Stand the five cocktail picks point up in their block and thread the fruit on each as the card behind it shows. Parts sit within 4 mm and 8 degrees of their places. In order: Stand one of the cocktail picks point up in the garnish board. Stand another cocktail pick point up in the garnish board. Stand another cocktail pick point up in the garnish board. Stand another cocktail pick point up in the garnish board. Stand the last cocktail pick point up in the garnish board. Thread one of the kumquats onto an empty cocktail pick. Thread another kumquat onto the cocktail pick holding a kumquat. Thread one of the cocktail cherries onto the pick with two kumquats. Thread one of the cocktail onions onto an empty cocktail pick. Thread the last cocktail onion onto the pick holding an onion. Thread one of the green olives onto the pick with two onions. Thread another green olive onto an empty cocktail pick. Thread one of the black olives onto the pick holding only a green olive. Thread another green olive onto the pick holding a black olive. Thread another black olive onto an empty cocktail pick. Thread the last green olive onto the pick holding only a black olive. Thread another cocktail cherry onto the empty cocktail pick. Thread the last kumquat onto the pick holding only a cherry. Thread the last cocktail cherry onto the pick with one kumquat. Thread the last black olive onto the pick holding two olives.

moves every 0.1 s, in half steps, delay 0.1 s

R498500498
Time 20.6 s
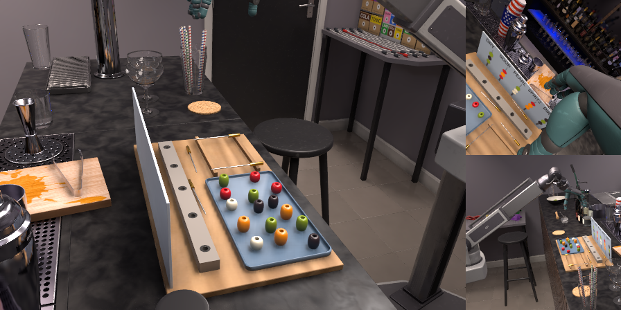C528 R497532451501600500417501445093t515490622i521603619m504605623r487605619l472601598e540494471

R498494500
R498482500e500480500
R500466498e500464500
R500454498e500454500
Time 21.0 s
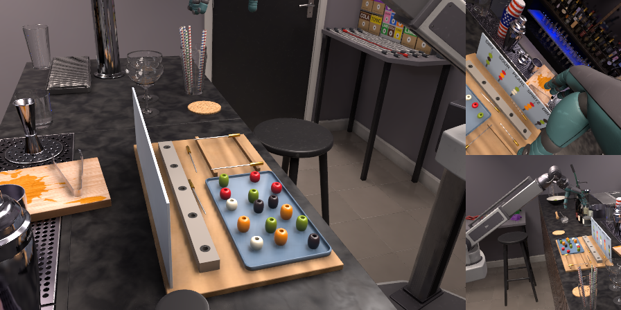C528 R497527451501600500417500445093t515490622i521603619m504605623r487605619l472601598e540490471

R498450498e500450500
R498454500e498454500
R498466500e500464502
R500484500
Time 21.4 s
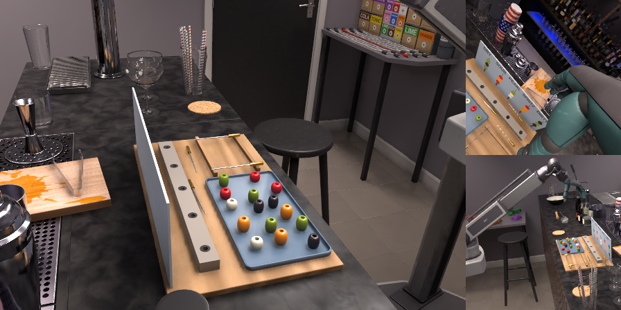C528 R497518451501600500417500445093t515490622i521603619m504605623r487605619l472601598e539482471

R500498498
hold
R498498498
hold
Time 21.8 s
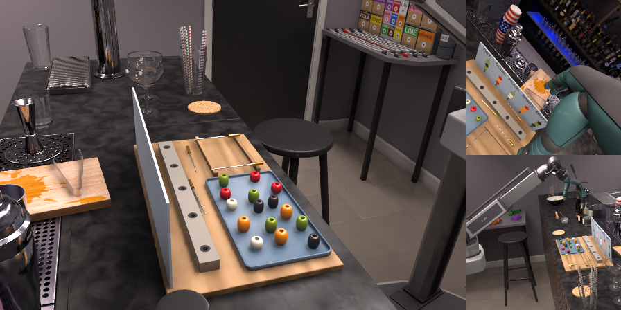C528 R497517451501600500417501445093t515490622i521603619m504605623r487605619l472601598e540480471

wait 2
Ri501500500m501500500r500487503l500496502
Ri502500500r500461499l501477507
Rm502500500r502436478l506450499
Rr503443462l509441480
Ri501500500r503465461l508455468
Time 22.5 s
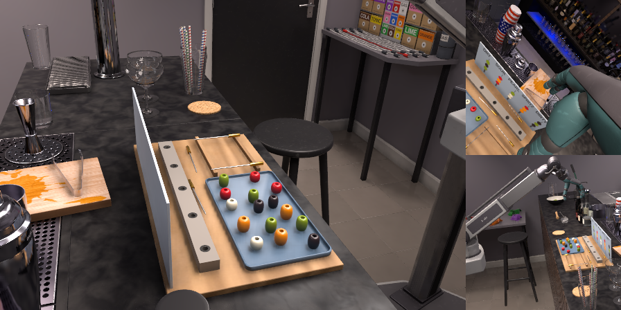C528 R497517451501600500417501445093t515490622i523603619m505605623r489553612l475566604e540480471

Rl505479474
hold
Rt500501500m500499500r501499496l502498493
R498512500500510498500t500505500i500496501m500496500
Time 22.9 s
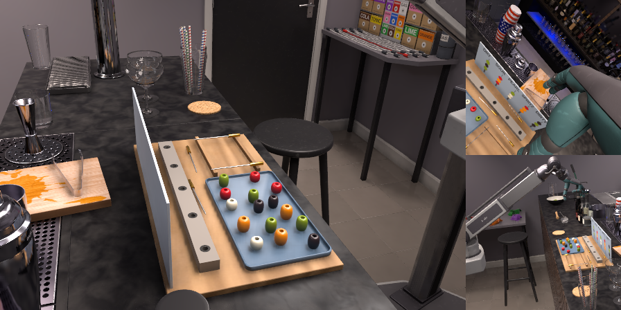C528 R497517451501600500417501445093t515490622i524603619m506605623r491532580l480533574e540480471

R500526502499522496500t500508500i500493502m500492500
R500536502497530494500t500510500i500491503m500490500r500500499
R500540502497534493500t500511500i500493502m500489500
R500542502498536492500t500511500i500493502m500489500
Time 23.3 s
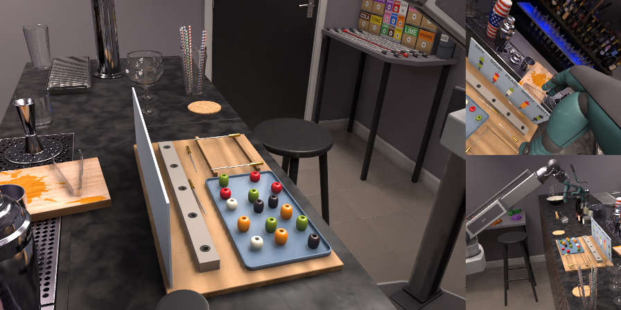C528 R498522452503600499410502457085t515498622i524597621m506598623r492531578l481532571e541484470

R500544502499538494500t500511500i500492501m500489500
R498544502497538494500t500508500i500491501m500495500
R498544502497538493500m500495500
R496544503498536492500t500499500i500496500
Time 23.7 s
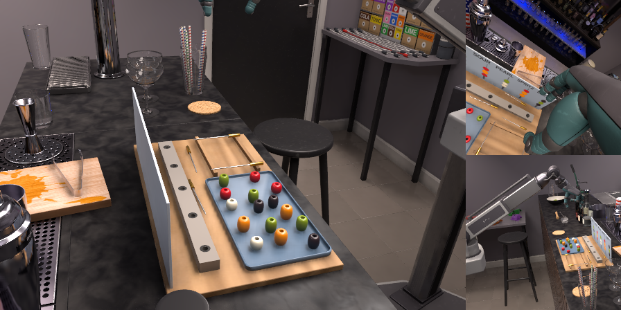C528 R498531452507600495402506483061t515510622i524587623m506585623r492532578l481532571e543491466

R496544503498536492500t500499500
R496542503498538492500t500501500
R494544503498538492500t500503500i500498500m500497500
R494544503498536492500t499500500i500499500m501500500
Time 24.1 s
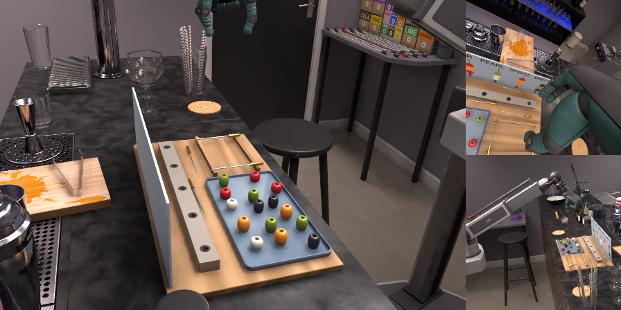C528 R498541453511599490401512511057t515511622i524583623m506583623r492532578l481532571e543498462

R494542503497536494500t500501500
R493542505497536494500m500501500
R493542505498538492500
R491544504498538492500
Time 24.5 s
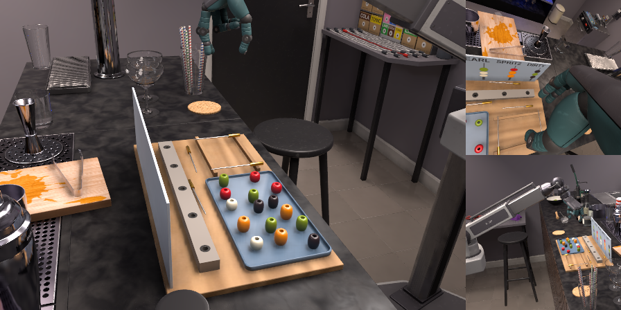C528 R497551454513598484410518540054t515513622i524582623m506582623r492532578l481532571e539507458

R491544504498536492500
R491544506497536493500t500499500
R491544506497538493500
R489544506498538492500
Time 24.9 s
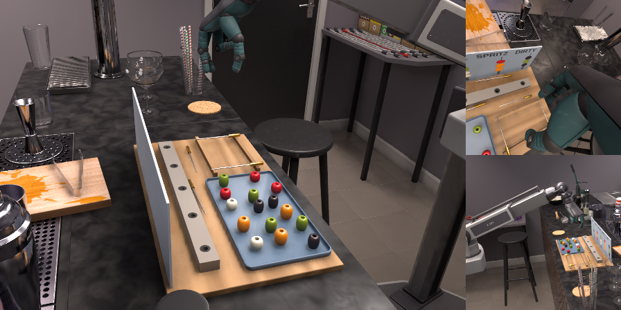C528 R495560455513597479426524562054t515513622i524582623m506582623r492532578l481532571e534514455

R489544506498536492500
R489542508498536492500
R490544510498538492500
R487544509497538494500
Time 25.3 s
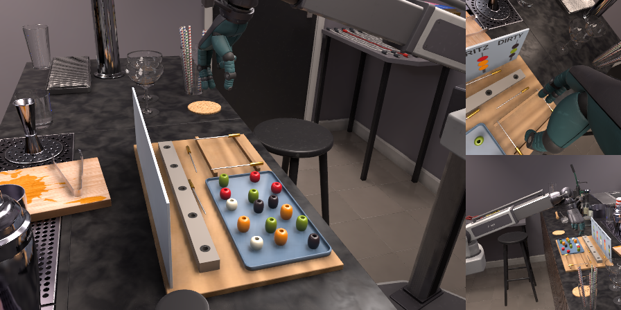C528 R494569456512596474444528578055t515513622i524582623m506582623r492532578l481532571e530519454

R487544509497536494500
R489538508498532492500
R489534508499528494500
R493520505499518496500
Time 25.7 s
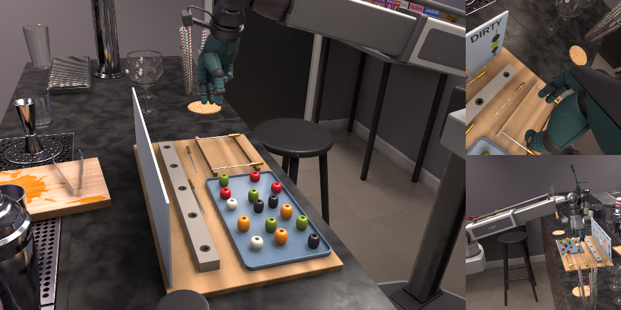C528 R491578458509595470468532589055t515513622i524582623m506582623r492532578l481532571e523526454

hold
hold
R482526493
R465554486
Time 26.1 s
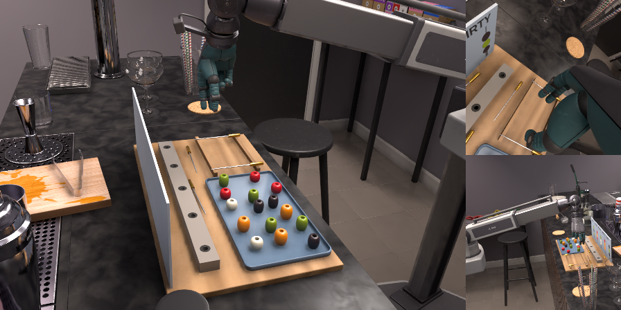C528 R490581459508595469476532592055t515512622i524582623m506582623r492532578l481532571e519530454

R456570484
R460576485
R474570491498498500500
R485560495
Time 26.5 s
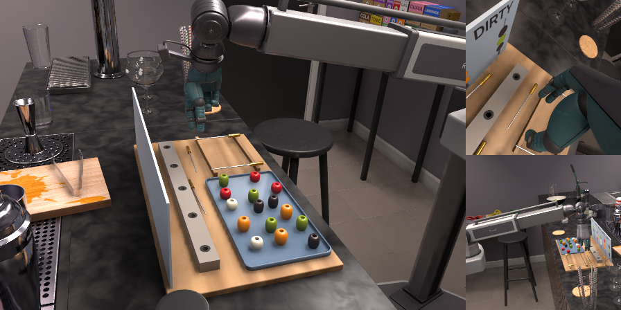C528 R483594456509595469476533591055t515512622i524582623m506582623r492532578l481532571e513540452

R496536499
hold
R500500500
hold
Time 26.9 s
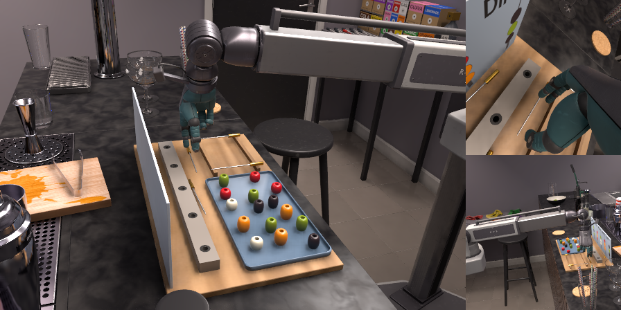C528 R481602456509594468475533591055t515512622i524582623m506582623r492532578l481532571e512547452

hold
hold
R500516498
R502530498502498500500
R502530500
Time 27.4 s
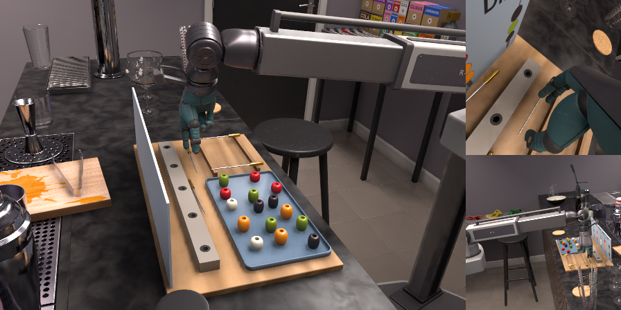C528 R481605456509594468475533591055t515512622i524582623m506582623r492532578l481532571e512548452

R498520502
R496512509
R493504518
R492502530
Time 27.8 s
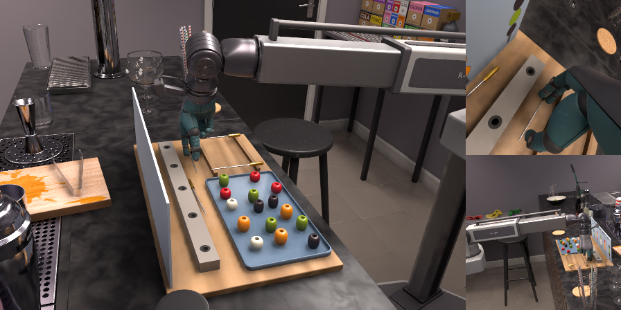C528 R481608458509595469474533591054t515512622i524582623m506581623r492532578l481532571e511552453

R488502541i500501500m500502500
R486502552m500503500
R484500554
R485500550m501504500
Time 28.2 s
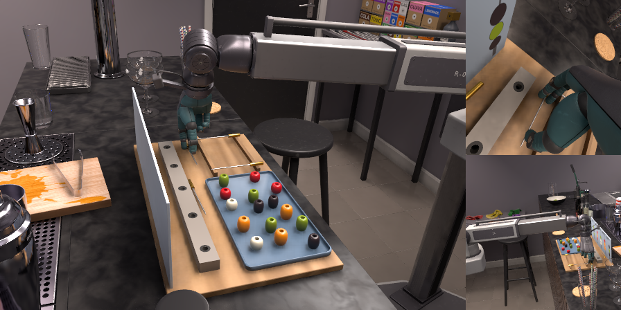C528 R478608468509595469474533591054t515512622i524582623m506581623r492532578l481532571e509552462

R487502539
R491502528
R495500517m500503501
R499498504i500502500
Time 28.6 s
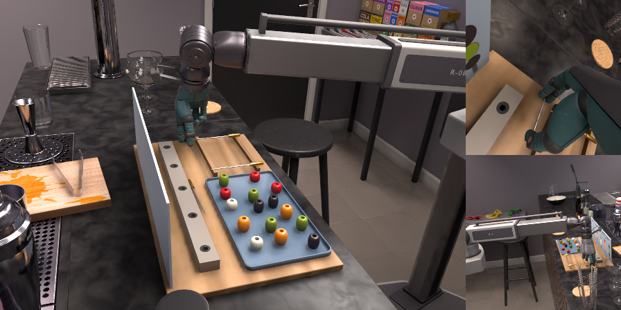C528 R476608474509594469474533591054t515512622i524582623m507582622r492532578l481532571e507552467

R503494495m500503501
R509494494
R512498500i500499500m500499500
R509502502i500499500
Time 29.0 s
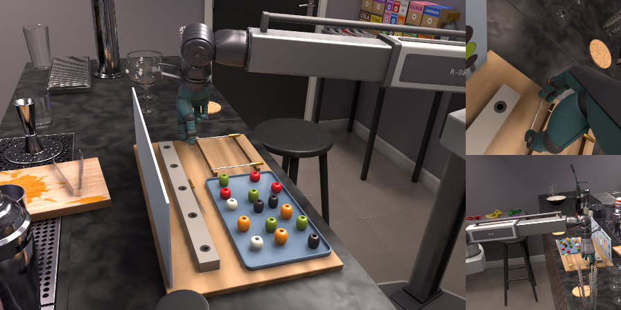C528 R477607474509595469474533591057t515512622i524583623m507585623r492532578l481532571e508552467

R503504504
R496502511
R493502518
R493502518
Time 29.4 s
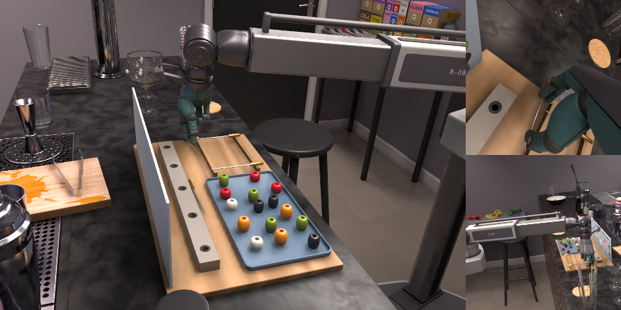C528 R478608476509595469474533591056t515512622i524582623m507583623r492532578l481532571e509552469

R496504513i500501500
R495504515
R495504517
R496502509m500503500
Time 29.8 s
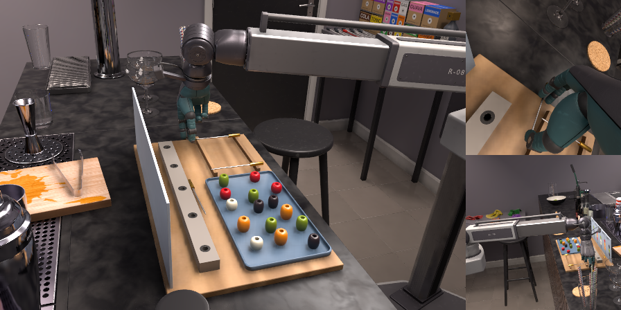C528 R477609480509595469474533591055t515512622i524582623m507582623r492532578l481532571e508553473

R500494498
R501478494
R501468494
R501478496
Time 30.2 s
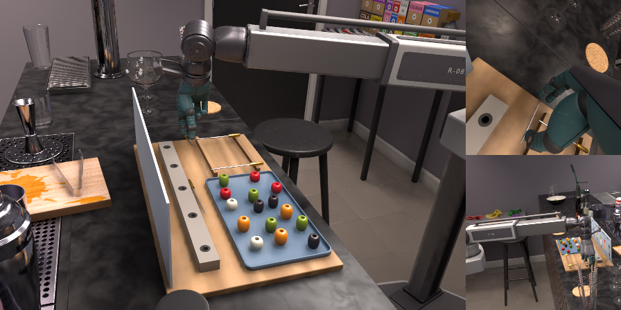C528 R477606479509595469474533591056t515512622i524583623m507583623r492532578l481532571e508551472

R500492498
hold
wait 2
Rt500498500i499503500m499496499
Rt500491501i497510499m499486497
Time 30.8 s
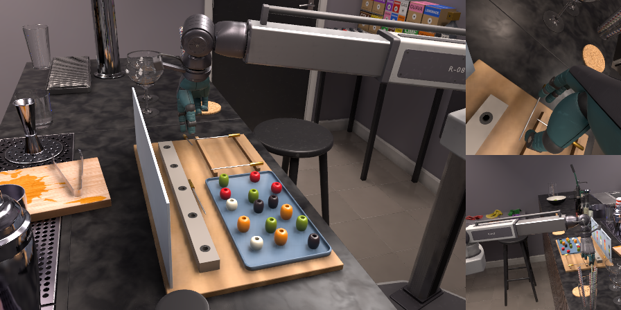C528 R477604479509595469474533591056t515512622i524583623m506583623r492532578l481532571e508549472

Rt500483501i495517497m499468483
Rt500481500i494517496m500460470
Rt500486499i495512497m500469470
Ri498505498m500485481
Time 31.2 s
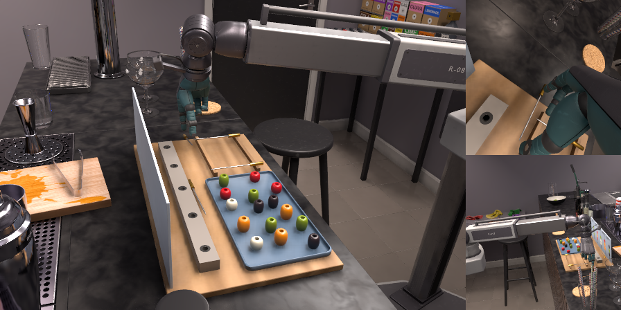C528 R477604479509595469474533591063t515495623i518600620m505546602r492532578l481532571e508549472

Ri498502499m501495492
Rm501498496
R500500500500498500500t500501500i499499501
R498498500504490501500t500505500i499496502
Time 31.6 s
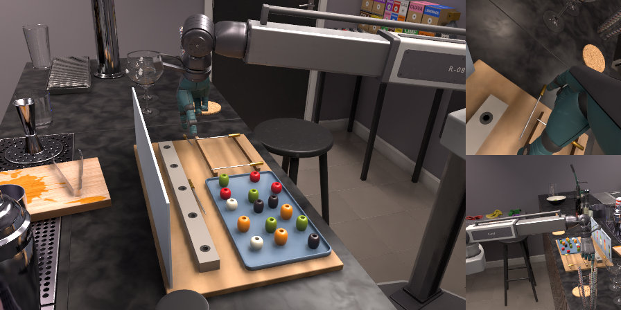C528 R477604479510595469474533591065t515490622i515603619m506536587r492532578l481532571e508549472

R498496502508480500500t500509500i500492502
R498496502512474500500t500511500i500491503
R499496504515470501500t500510499i500491502
R499496504515468501500t500510500i500493502
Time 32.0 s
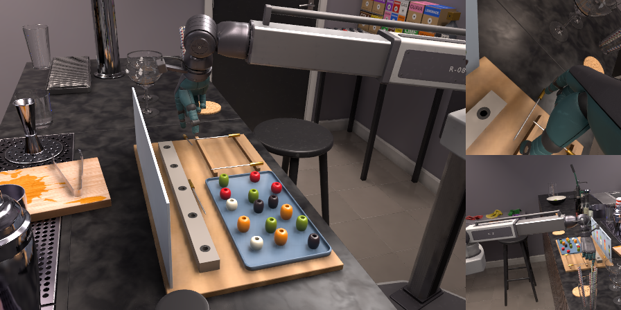C528 R477603480514597479458525587048t515502622i515593621m506536587r492532578l481532571e510549470

R501496504515468501500t500511500i500492501
R501496504514468499500t500510500i500492501
R501496504516468501500i500491501
R499496504516468501500t500505500i500490501
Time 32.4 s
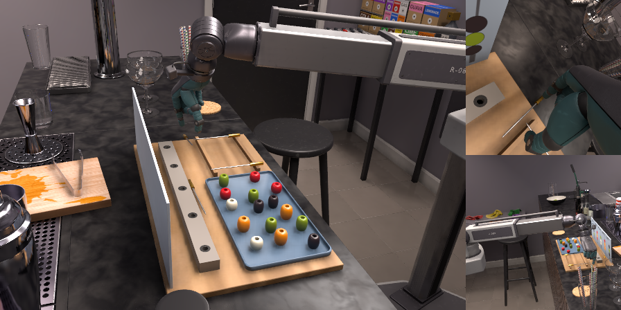C528 R477602482517598493438516576032t515513622i515584623m506536587r492532578l481532571e513549469

R500498502515468501500t500504500i500489500
R500498502515468501500t500504500i500490500
R501496504515468501500t500506500
R501496504514468499500t500507500i499494500
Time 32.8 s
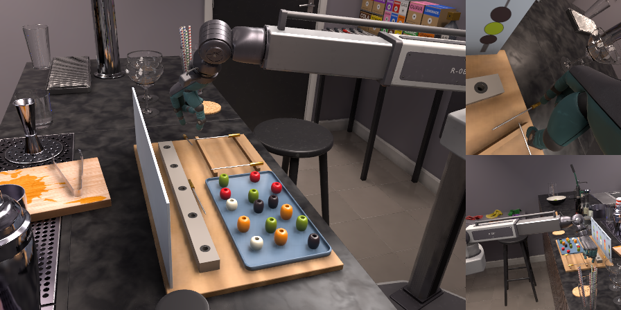C528 R477602483517598506423509563022t515518622i515572623m507536587r492532578l481532571e517550468

R501496504514468499500t500507500i500493499
R501498504515468501500t500507500i500493499
R501498504515468501500t500508500
R501496504515470501500t500504500i500499500
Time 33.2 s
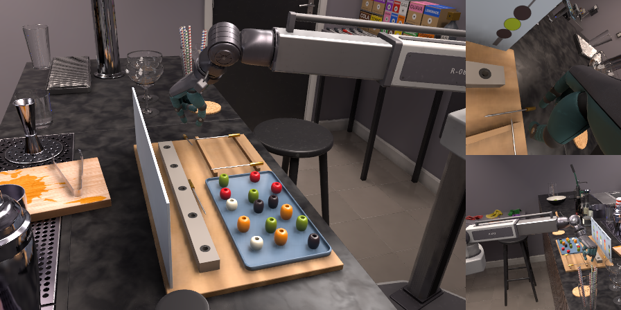C528 R477601485514597520410504543010t515526622i515565622m507536587r492532578l481532571e521551468

R501496504515470501500t500505500
R501498504515468501500t500504500
R501498504515468501500i500499500
R503498506514468499500
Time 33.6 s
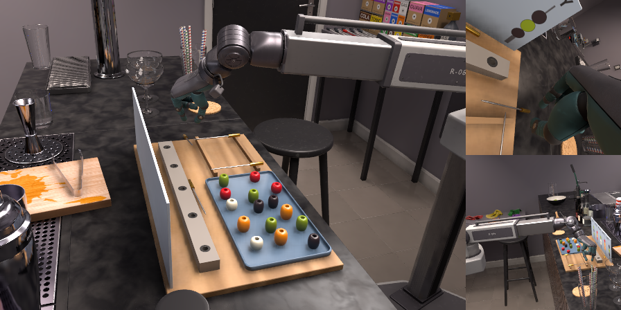C528 R477600487506594535402499518003t515532622i515564622m507536587r492532578l481532571e527553470

R503498506514468499500
R503498506515468501500t500506498i500496499m500500499r500500499
R501498506515468501500t500500499i500499500m499500500r499500500
R501498506515468501500t500499500
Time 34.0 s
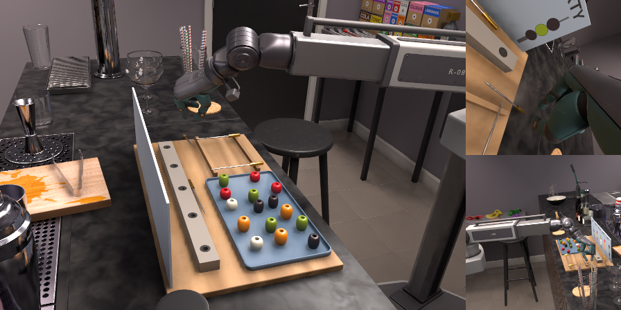C528 R478599488497590544400498497000t515535621i516562622m506536587r492532578l481532570e531554472

R503498506514468499500
R503498504512472500500
R500498502510478500500m501500500
Rr501500500
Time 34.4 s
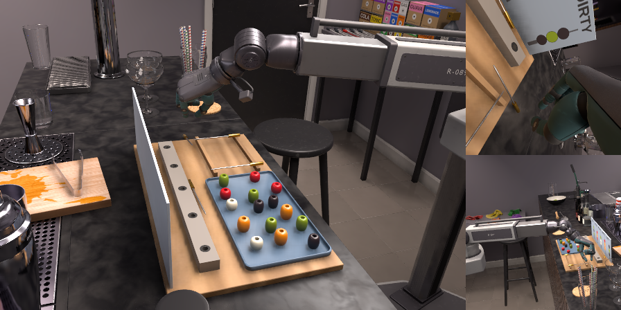C528 R478599489486585551404500473002t515533622i516563622m506536587r491532578l481532570e536555475

hold
R500500500500500500500
hold
R498504500
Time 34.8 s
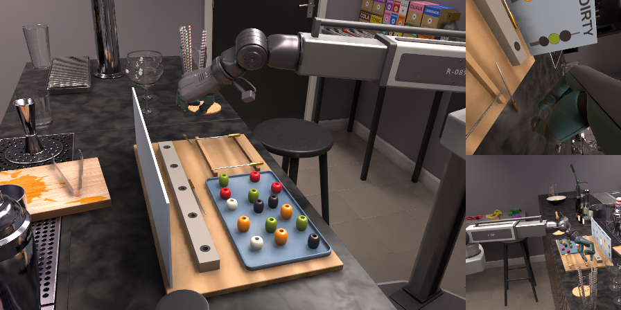C528 R478599490485584551404500472002t515533622i516563622m507536587r492532578l482532570e536555476

R489522496
R480540494
R480550494
R485548497
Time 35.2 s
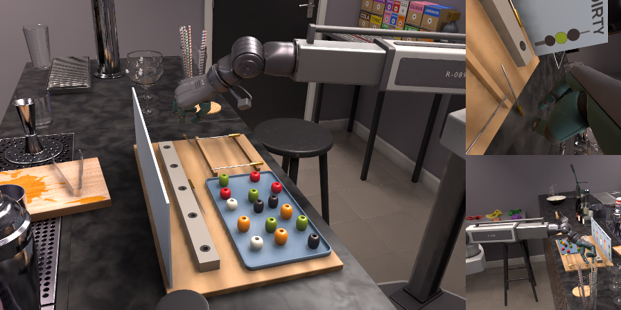C528 R475606489485584552404500472002t515533622i516563622m507536587r492532578l482532570e533561475

R493528497
R498510498
R500500498
hold
hold
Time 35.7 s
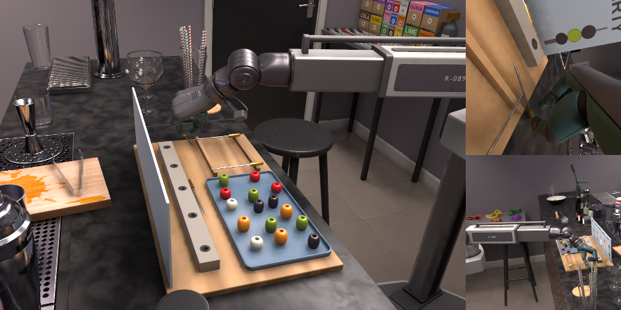C528 R474609489485585551404500472002t515533622i516563622m507536587r492532578l482532570e532564475

hold
hold
R498500498
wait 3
R500518498
R498532498498500500500
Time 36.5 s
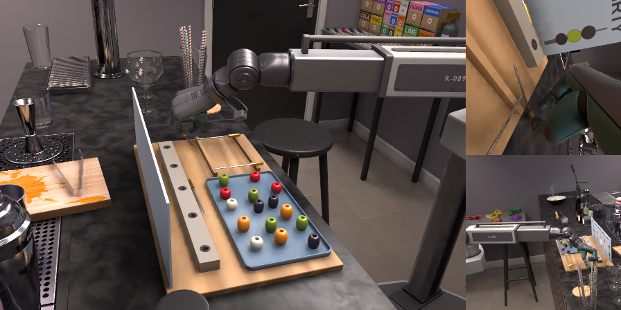C528 R474610489485585551404500472002t515533622i516563622m507536587r492532578l482532570e532564475

R498524498
R500510500
hold
hold
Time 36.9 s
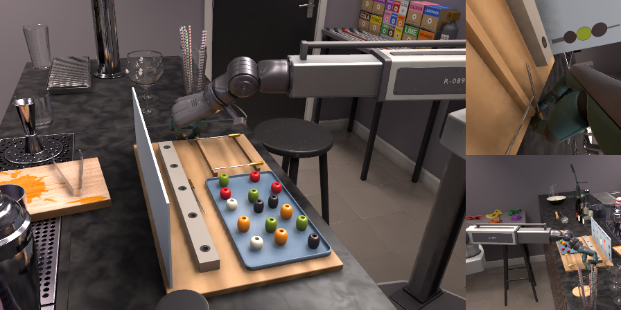C528 R474614489485585551404500472001t515533622i516563622m507536587r492532578l482532570e532568475

Rt500501500i500498500
Rt500504500i501495499
hold
Rt500504500
Rt500504500
Rt501504500
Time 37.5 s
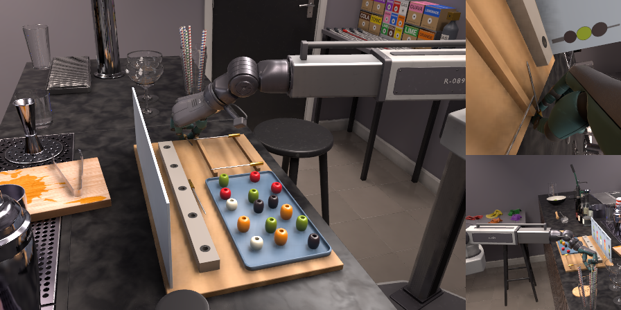C528 R474614489485585551404500472000t514537622i517558621m507536587r492532578l482532570e532568475

Rt501505500
Rt501503499r500499499
Rt501507497i500495499m500499497r500499496l501500498
Rt502512495i501490498m500498496l502499496
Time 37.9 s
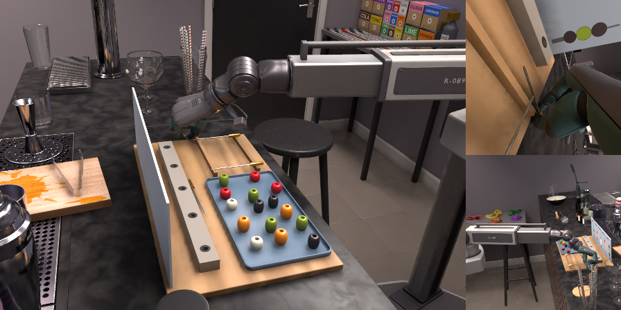C528 R474614489485585551404500472000t514538623i517559621m507536587r492532578l482532570e532568475

R498496498t501509496i501492498m500498496r500499496
R501476496494502499500t501507498i501495499m500498496r500499496l502499496
R504456487484506501500t501506498i501497499m500498496r500499496l501499496
R508456458476512501500m500498496r500499496
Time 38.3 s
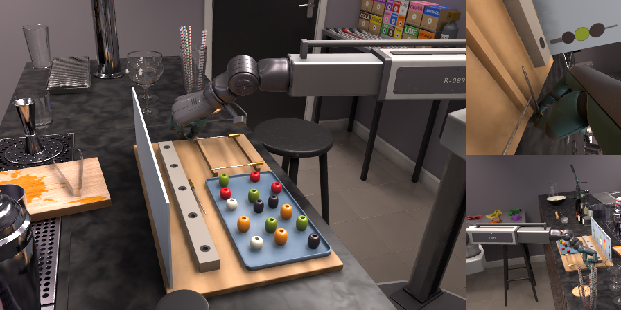C528 R474612488486586549404499473000t514539622i517557621m506535584r492530574l483531566e532566475

R512468426472514501500i500497499m500498496r500499496l500500498
R515480408468516502500m500499496r500500496
R516484403467516500500t501508498i500496499m500499496l501501499
R518488401467514500500t501509497i501495498m500499496r500500497l501500499
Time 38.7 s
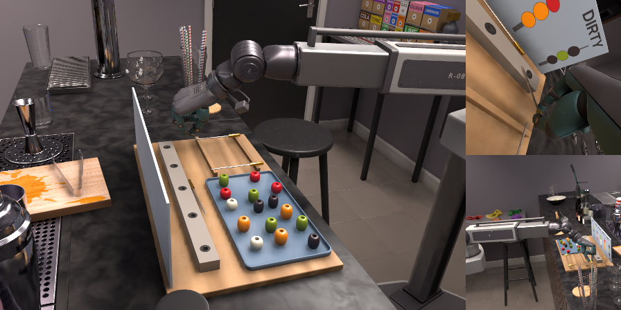C528 R477605474488594532402494483000t515538622i517557621m506534580r492529570l483531562e534558469

R518490403467514500500t501510496i501493498m500499496r500499496l501500498
R518490403468514502500t501511496i501491497m501499496l501500497
R516488403468514502500t501511496i501489497m501499496r500499496
R516490405467516500500i502488497m500499496l500500498
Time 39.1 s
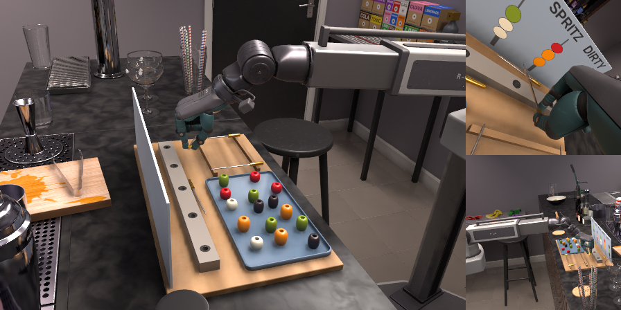C528 R481602450490599508401490498000t515540622i516558621m507533576r492529567l483531559e539555454

R517490407467516500500m500499496r499500497
R518492405468514502500t502512495i502490497m500500496
R518492405468514502500
R519492407467514500500
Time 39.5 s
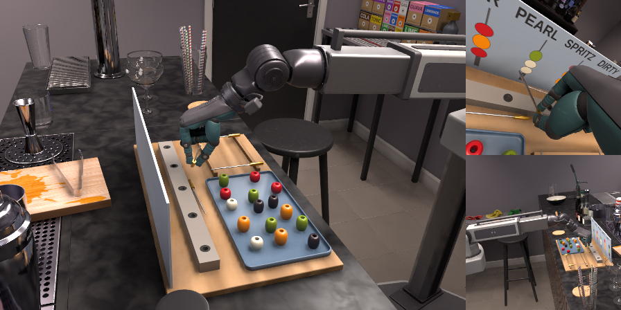C528 R484600432489599489401490510000t514539622i517556621m507532572r492528565l483531557e542555445

R519494407467514500500
R521494406468514502500
R521494406468514502500
R521494406467514500500
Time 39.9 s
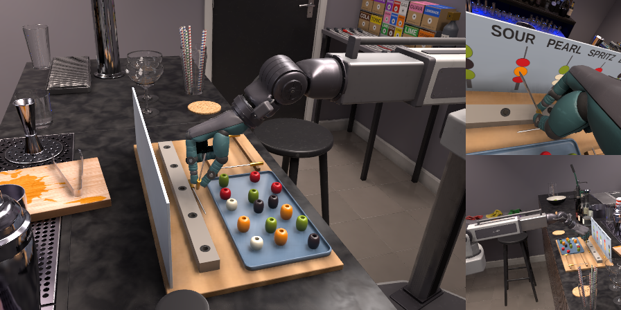C528 R489599411485593468403493523000t514539622i517556621m507533570r492528564l483531557e547556433

R519496407465514501500
R519498409468514502500
R517500411468514502500
R507514431467514500500t502511496i500493498m500500499
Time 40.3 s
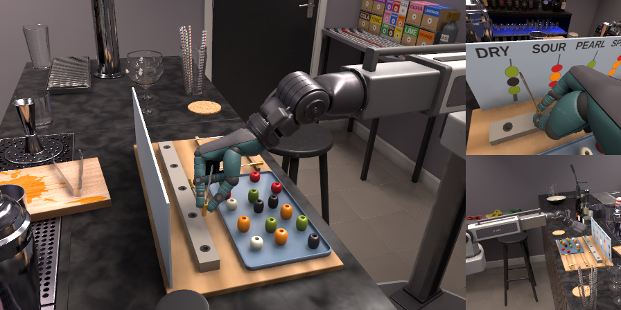C528 R493597390480583448406499535000t514539622i517556621m507533570r492528564l483531557e552558421

R498526458471514499500t502510496i500494498
R495522483482508501500t503511496i501493498
Rt502507497i500497499m500500501
Rt502506498i500498499m500500503r500501500l501500502
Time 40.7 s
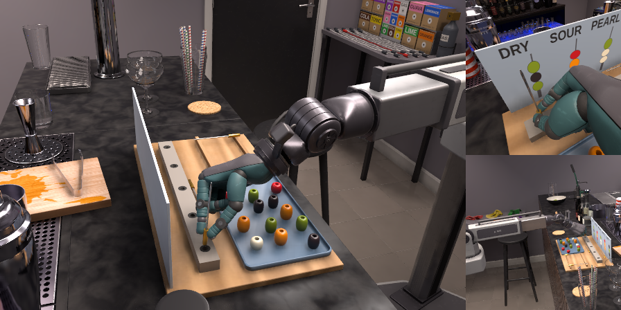C528 R493601379474572436410505543000t514539622i517556621m507533570r492528564l483531557e554565414

Ri500497499m500500504r500501501l501500504
R498500500i501495499m500500504r500501502
Rt501504499m500500503l501500504
hold
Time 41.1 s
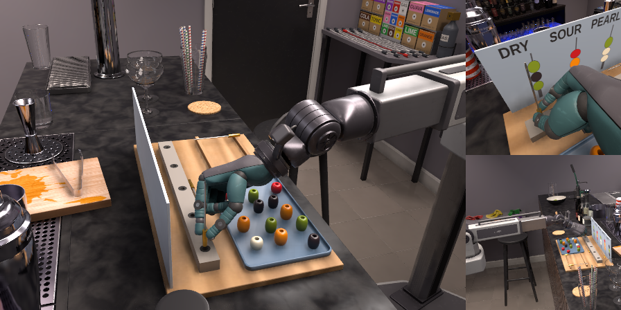C528 R493601379473571435410505543000t515540622i516559622m507533574r492529567l483530560e554565414

R496500503
hold
R498500500t501506498m500501502r499500500
hold
